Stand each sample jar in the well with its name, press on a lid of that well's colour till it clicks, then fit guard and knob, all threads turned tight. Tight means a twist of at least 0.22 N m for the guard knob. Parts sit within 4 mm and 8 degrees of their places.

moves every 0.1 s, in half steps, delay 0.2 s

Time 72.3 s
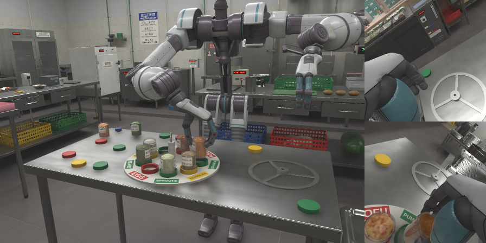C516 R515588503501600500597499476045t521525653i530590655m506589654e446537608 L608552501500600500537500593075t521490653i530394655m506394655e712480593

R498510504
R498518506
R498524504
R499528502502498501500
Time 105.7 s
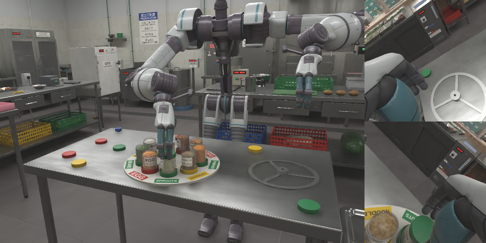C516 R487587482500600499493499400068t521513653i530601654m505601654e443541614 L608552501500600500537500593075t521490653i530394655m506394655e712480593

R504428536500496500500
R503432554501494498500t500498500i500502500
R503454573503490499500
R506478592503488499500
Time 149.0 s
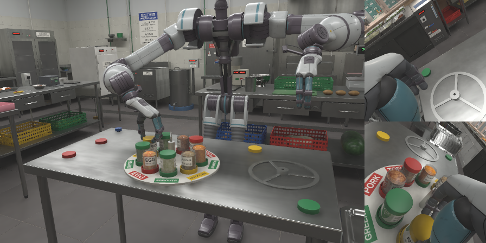C516 R465590527501600500583499445049t521521653i530591654m506590653e411530646 L608552502500600500537500593075t521490653i530394655m506394655e712480593

R499486502
R500486500
hold
R499498502
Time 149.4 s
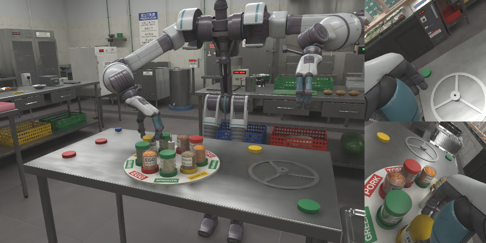C516 R465588527500600500583499445049t521521653i530591654m505590654e411529646 L608551501500600500537500593075t521490653i530394655m506394655e712480593

hold
hold
R500508500t502528494i500483496m501491498
R500514500t501509499i500494499m500497499
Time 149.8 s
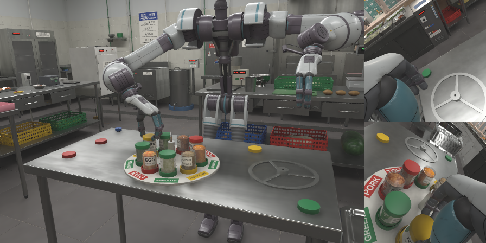C516 R465587527500600500583500445049t521521653i530591654m505590654e411529646 L608552501500600500537500593075t521490653i530394655m506394655e712480593

R499514502t500499500i500501500m500501500
R499508502
R500502500m500501500
R500500500t500500499i500501500m500501500
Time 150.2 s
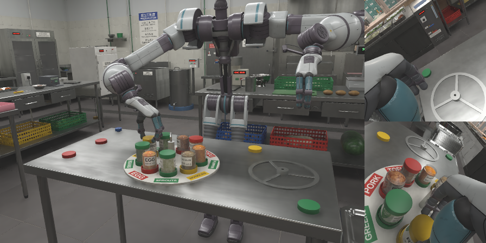C516 R465590527500600500583500445053t521519653i530593654m505592654e411530646 L608552501500600500537500593075t521490653i530394655m506394655e712480593

R500496500t500498500i500503500m500503500
R500490500t500495500i500507500m500507500
R499478502500502500500t500492500i500510500m500510500
R493470506500504500500t500491500i500511500m500511500
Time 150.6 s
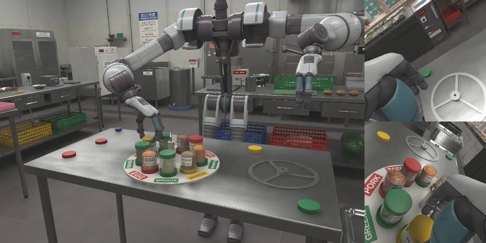C516 R465588527500600500583500445059t521517653i530596654m505595654e411529646 L608552501500600500537500593075t521490653i530394655m506394655e712480593

R480464517500510500500t500492500i500510500m500511500
R466464529500516500500i500506500
R450476542500524500500e464474563
R436488553500530500500e462472579
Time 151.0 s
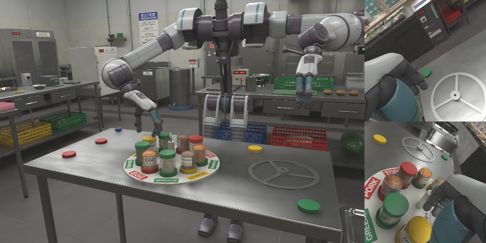C516 R461581530500600500579500439081t521507653i530609654m505608654e407526651 L608552501500600500537500593075t521490653i530394655m506394655e712480593

R427498560501536498500e463474591
R426502562501536498500e466474594
R426510562500536500500
R427516560500536500500
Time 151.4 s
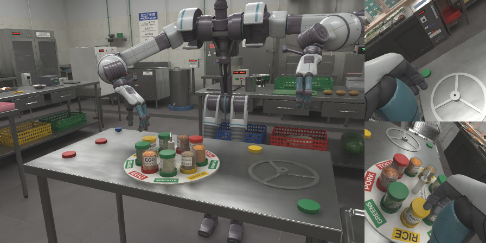C516 R447580542500600500562500422083t521507653i530609654m505609654e399520669 L608552501500600500537500593075t521490653i530394655m506394655e712480593

R425520559500536500500
R425524559500536500500
R424526561500538500500
R426526562500538500500
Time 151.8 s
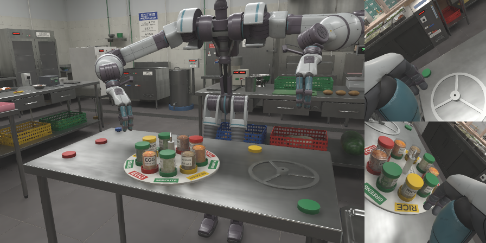C516 R431584554500600500539500408083t521507653i530609654m505609654e395515687 L608552501500600500537500593075t521490653i530394655m506394655e712480593

R426524562500536500500
R427524560500536500500
R425526559499536502500
R425526559501536503500
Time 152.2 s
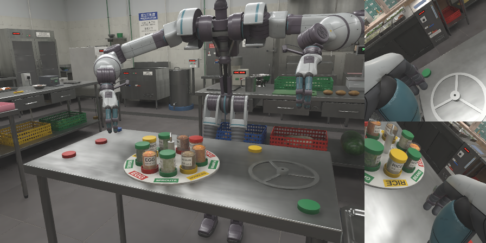C516 R415589567501600500513500401083t521507653i530609654m505609654e394508702 L608552501500600500537500593075t521490653i530394655m506394655e712480593

R430528557502534501500
R437530551500530500500
R456532538500522500500
R473530521499514502500
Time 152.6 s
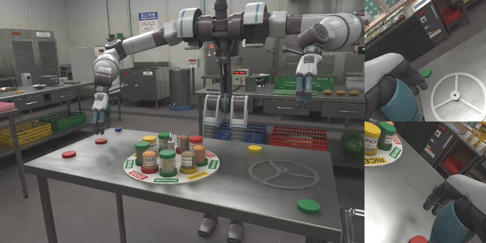C516 R400595579501600500488500401083t521507653i530609654m505609654e394501712 L608552501500600500537500593075t521490653i530394655m506394655e712480593

R490520509
hold
hold
hold
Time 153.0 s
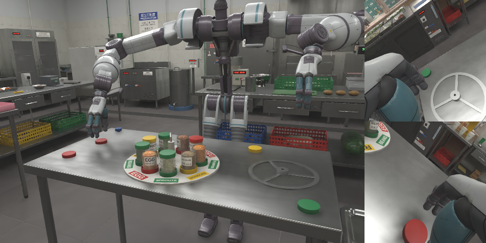C516 R397598582500600500482500402083t521507653i530609654m505609654e394501714 L608552501500600500537500593075t521490653i530394655m506394655e712480593

R503510497t500504500i500497500m501498500e499502493
R504522495t500507500i500494500m501495500
R502530494i500494500
R502534496t500505500i500494500m500495500
R500534500t500505500i500494500m500495500
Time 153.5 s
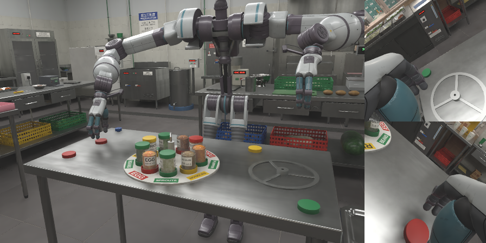C516 R397601581500600500482500402075t521511653i530605654m506606654e394503712 L608552501500600500537500593075t521490653i530394655m506394655e712480593

R500530500i500494500
R500520500t500504500i500495500m500496500
R500514500t500504500i500495500m500496500
R500508500t500504500i500495500m500496500
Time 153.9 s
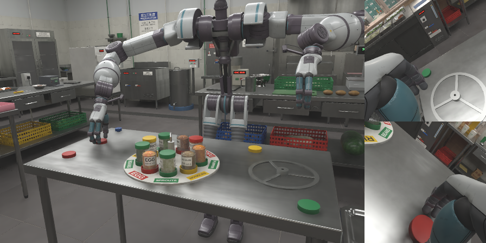C516 R397608581500600500482500402063t522516653i530598654m506601654e395507711 L608552501500600500537500593075t521490653i530394655m506394655e712480593

Ri500495500m500496500
R500508500500500500500t500505500i500496500m500496500
Ri500496500m500496500
Rt500505500i500496500m500496500
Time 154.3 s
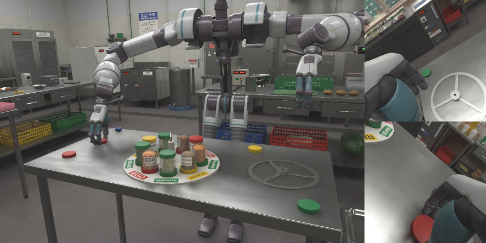C516 R397608581500600500482500402058t521517653i530593654m506596654e395507711 L608552501500600500537500593075t521490653i530394655m506394655e712480593

Rt500505500i500495500m500496500
Rt500501500i500499500m500496500
Rt500502500m500501500
Rt501515498i500492498m500498499
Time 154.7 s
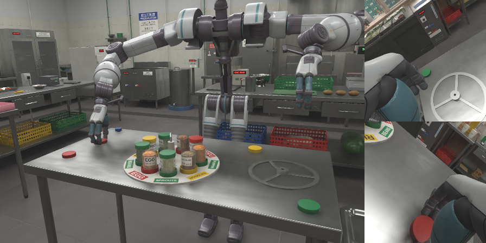C516 R397608581500600500482500402053t521518653i530591654m506592654e395507711 L608552501500600500537500593075t521490653i530394655m506394655e712480593

Rt502528495i500484497m500493498
Rt503537491i499478494m500489497
Ri499478495
Rt503536491i499477494m500488497
R498504499
R500498500
R505486498
